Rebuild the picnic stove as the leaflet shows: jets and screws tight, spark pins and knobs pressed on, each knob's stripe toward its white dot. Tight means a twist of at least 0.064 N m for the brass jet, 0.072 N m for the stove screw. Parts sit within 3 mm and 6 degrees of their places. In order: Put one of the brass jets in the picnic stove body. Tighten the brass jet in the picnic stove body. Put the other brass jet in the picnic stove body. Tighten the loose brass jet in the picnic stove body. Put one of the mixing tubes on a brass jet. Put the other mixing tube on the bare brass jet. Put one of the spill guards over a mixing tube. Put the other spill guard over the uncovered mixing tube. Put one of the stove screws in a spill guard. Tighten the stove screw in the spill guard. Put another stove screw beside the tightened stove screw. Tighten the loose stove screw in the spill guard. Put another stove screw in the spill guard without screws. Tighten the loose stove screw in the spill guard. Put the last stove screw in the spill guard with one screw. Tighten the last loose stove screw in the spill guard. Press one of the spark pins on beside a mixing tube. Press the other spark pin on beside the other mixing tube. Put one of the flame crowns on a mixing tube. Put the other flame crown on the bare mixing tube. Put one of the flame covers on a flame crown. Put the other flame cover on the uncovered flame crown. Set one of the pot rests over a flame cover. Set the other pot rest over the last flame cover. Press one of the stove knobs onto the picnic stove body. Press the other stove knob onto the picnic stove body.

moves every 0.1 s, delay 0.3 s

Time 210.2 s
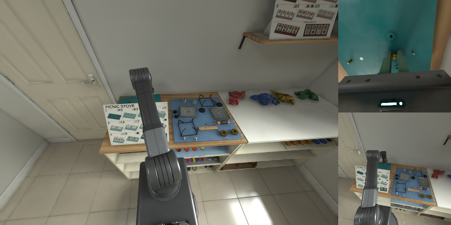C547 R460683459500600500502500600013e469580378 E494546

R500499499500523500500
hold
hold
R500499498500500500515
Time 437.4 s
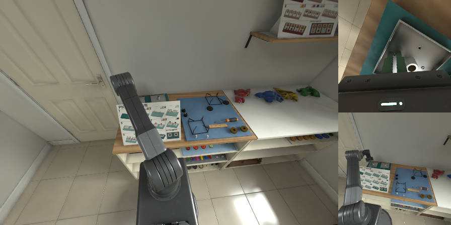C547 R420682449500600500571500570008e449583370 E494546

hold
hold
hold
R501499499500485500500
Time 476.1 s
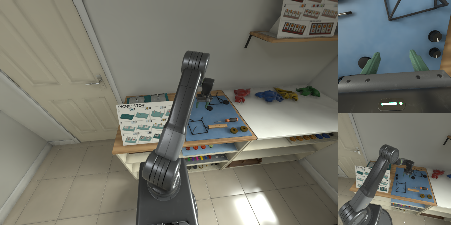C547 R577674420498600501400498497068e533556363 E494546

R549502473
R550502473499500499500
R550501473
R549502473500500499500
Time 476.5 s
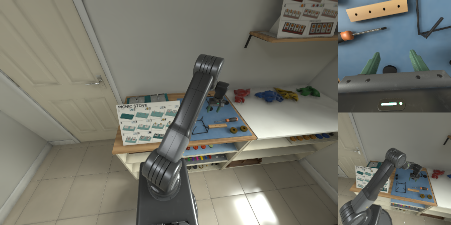C547 R598675410498600501400498497068e545558358 E494546

R549502473
R549502473
R549502473
R549501473500500499500
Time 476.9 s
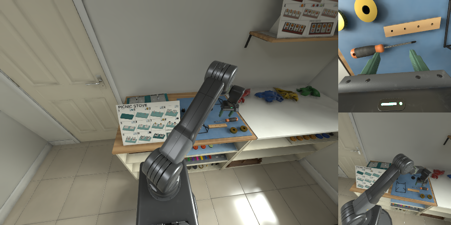C547 R620676399499600500400499497068e558563353 E494546

R548503474
R545506475
R535510480
R520513488
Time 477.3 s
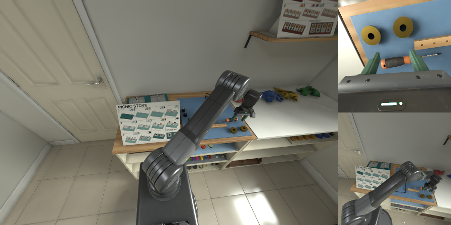C547 R641677388499600500400499497068e570571348 E494546

R508511495500500499500
R502505498
hold
R499499499
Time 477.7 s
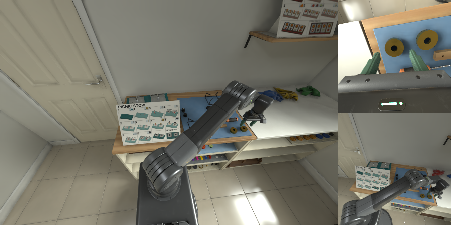C547 R653681381499600500400499497068e578581344 E494546

hold
hold
hold
R498499500
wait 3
R498505498
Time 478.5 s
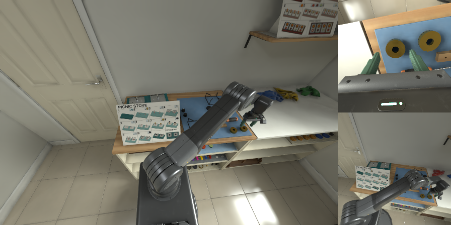C547 R654683381500600500400500497068e579582344 E494546

R498512497
R498516497
R499515499
R499513499
R499511499
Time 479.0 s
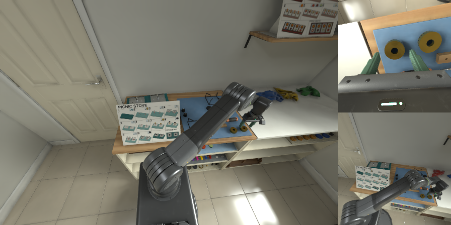C547 R654685381500600500400500497068e580583345 E494546

R499506499
hold
hold
R499499499500501500460
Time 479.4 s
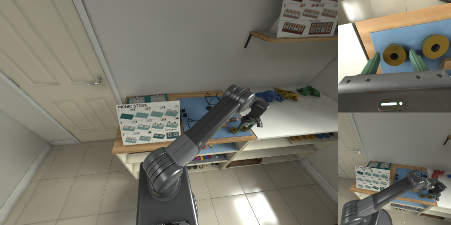C547 R653691380500600500400500497068e581586345 E494546

R499499499500501500460
R500499499500500500460
hold
R499499499
R499499499500500500460
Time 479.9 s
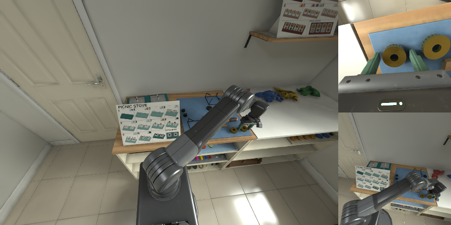C547 R653692380500600500400500498068e581587346 E494546

R499499499500500500490
R499499499500500500490
R499499499500500500490
hold
hold
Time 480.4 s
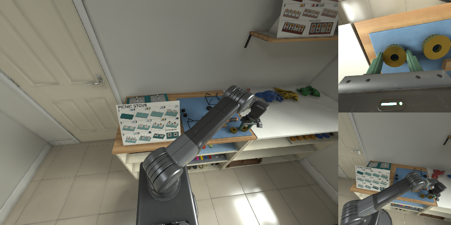C547 R654692380500600500400500498051e581587346 E494546

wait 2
R499490499
R498480500
R492467503
R484461507
R471467515
R459480521
R452489525
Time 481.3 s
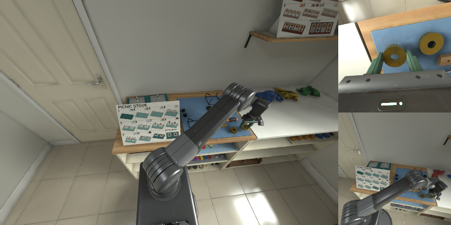C547 R652685381500600500400500498051e579582345 E494546

R451492526
R451493525
R451493525
R451493525
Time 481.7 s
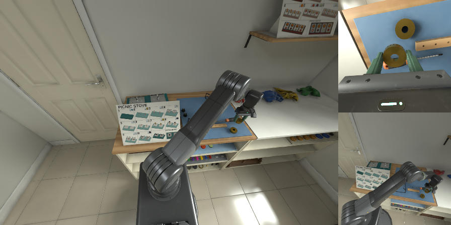C547 R637676389500600500400500498051e568569348 E494546

R451493525
R451493525
R451493525
R452493525
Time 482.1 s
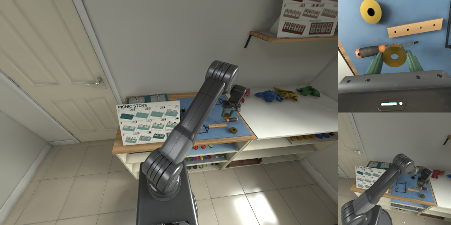C547 R616674400500600500400500498051e556562353 E494546

R452493525
R451493525
R451493525
R451493525
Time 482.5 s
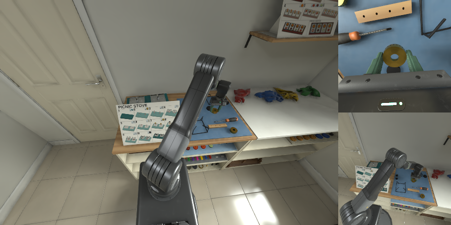C547 R596671411500600500400500498051e544557358 E494546

R451494524
R450494523
R449494522
R449494520
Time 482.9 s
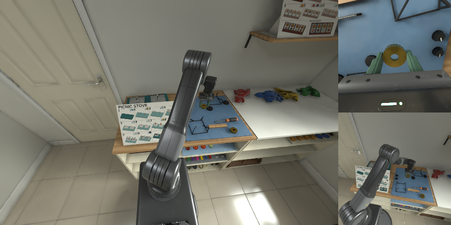C547 R575669422500600500400500498051e532555362 E494546

R448495518
R447496515501500500500
R447496513
R446496511
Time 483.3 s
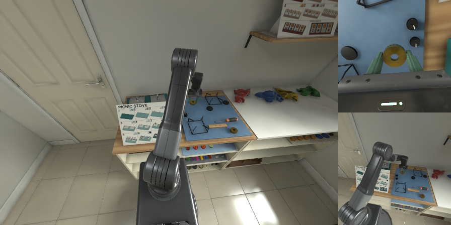C547 R554668432500600499400500498051e520554365 E494546

R445497510
R445498508
R446499506
R446499506
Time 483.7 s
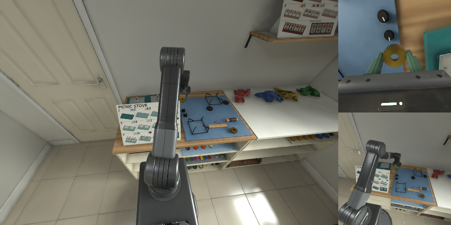C547 R534667438501600500400501498051e508553366 E494546

R445499506
R445498506
R445498506
R446499506
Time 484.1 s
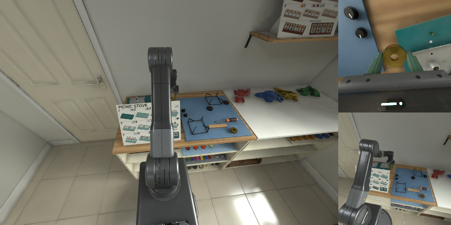C547 R508667442501600500400501498051e496554367 E494546

R446499506
R446499505
R446498505
R446499506
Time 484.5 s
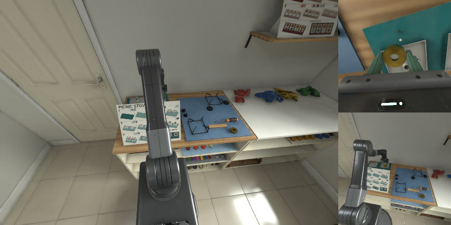C547 R488667444501600500400501498051e483556367 E494546

R446498506
R446499506
R446499506
R449502505
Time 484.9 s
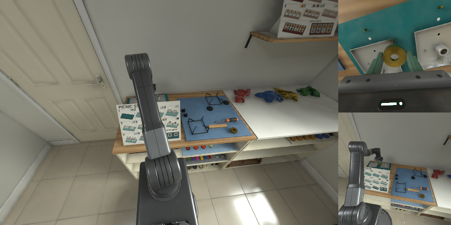C547 R462667447501600500400501498051e472561368 E494546

R455505504
R470509503
R485511502
R496507500
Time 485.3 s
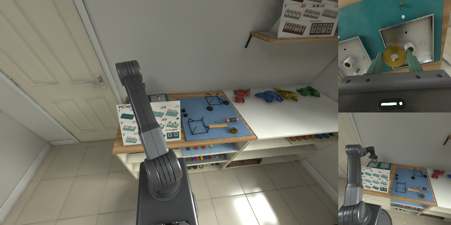C547 R439667450501600500400501498051e460569368 E494546

R500501499
hold
hold
hold
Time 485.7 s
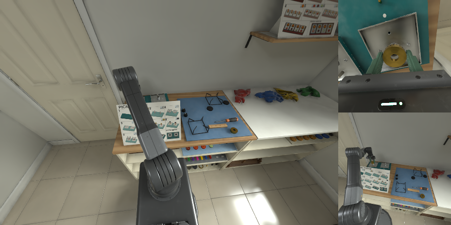C547 R430672451501600500400501498051e455576369 E494546

hold
R502498499
R503499499
hold
R502498499
hold
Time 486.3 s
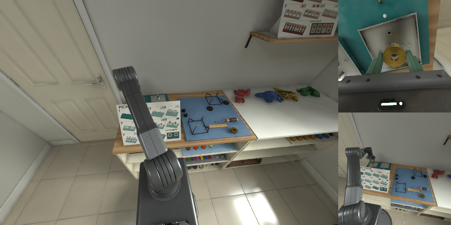C547 R430672451500600500400500498051e455575369 E494546

hold
R501499499
R501501500
R502502500500499501500
R502502499
R501502499
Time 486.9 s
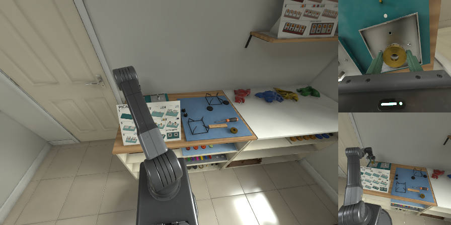C547 R430672451500600500400500498051e455575369 E494546

R500503499
R501503499
R501503499
R501502499
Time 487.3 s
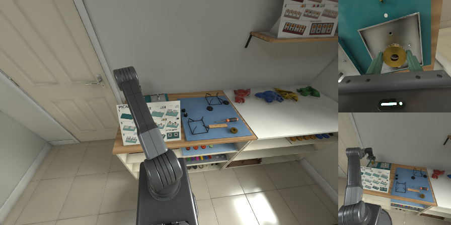C547 R431674451500600500400500497051e455576370 E494546

R501503499
R501502499
hold
hold
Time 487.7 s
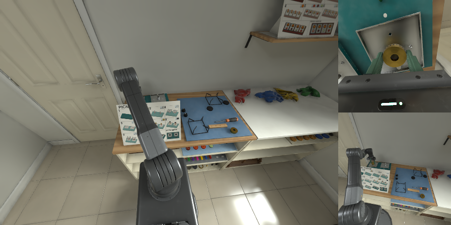C547 R431676451500600500400500497051e455577370 E494546

R501499499500500500514
R501499499500500500512
hold
hold
R501496499
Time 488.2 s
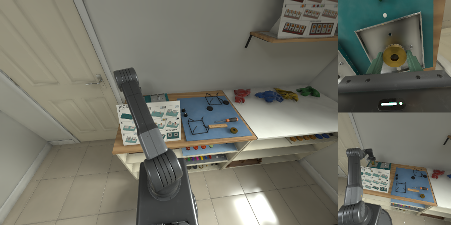C547 R431677451500600500400500497051e455578371 E494546

R501489499
R503480499
R510475498
R522476496500500500505
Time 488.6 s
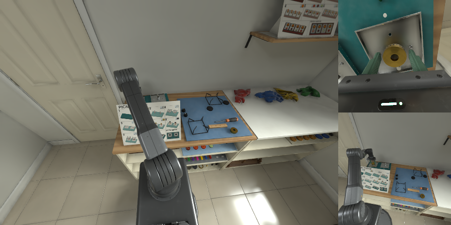C547 R431676451500600500400500497063e455578371 E494546

R539485493
R552493492
R556498491
R556499490
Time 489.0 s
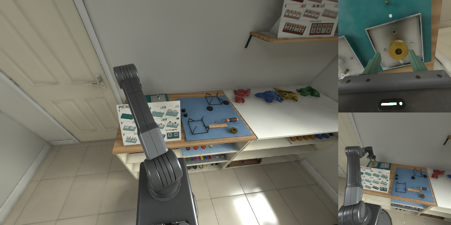C547 R433669451500600500400500497063e458571369 E494546

R556499490
R557498491
R557499491
R556499491
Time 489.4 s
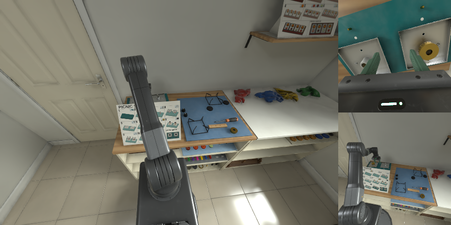C547 R457666447500600500400500497068e470561367 E494546

R556499490
R556499490
R556500491
R555499491
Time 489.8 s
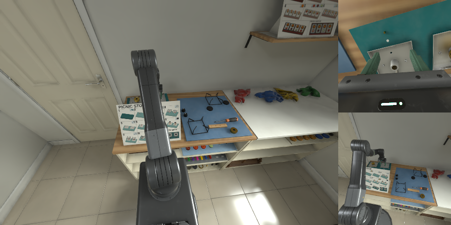C547 R478666444499600500400499497068e482555367 E494546

R555499490
R555499489
R555500487
R555501485
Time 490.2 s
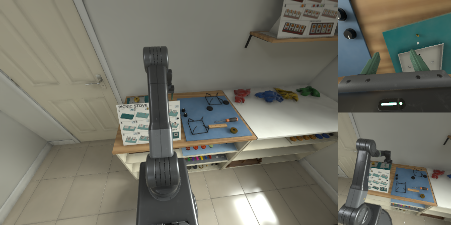C547 R505666440499600500400499497068e494552366 E494546

R554501483
R553502482
R551503479
R550504476
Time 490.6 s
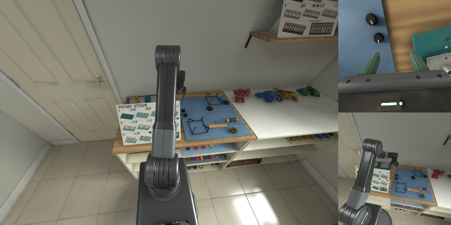C547 R528666435499600500400499497068e507551365 E494546

R549504474
R549504473
R548505471
R547505470
